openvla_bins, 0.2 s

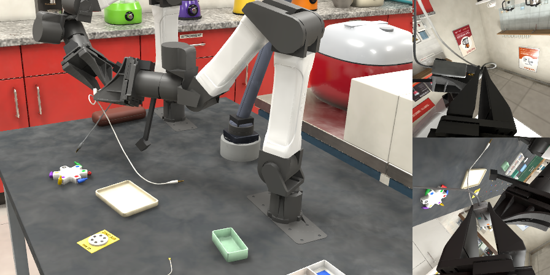R -233 -102 1229, 40 80 -45, 81 -54 -24, 22. L -237 -87 1158, -95 -14 27, -26 -8 -96, 7. Camera 1392, 2 -92 -38

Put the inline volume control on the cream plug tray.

127 128 126 126 127 129 41 128 128 129 129 130 128 0
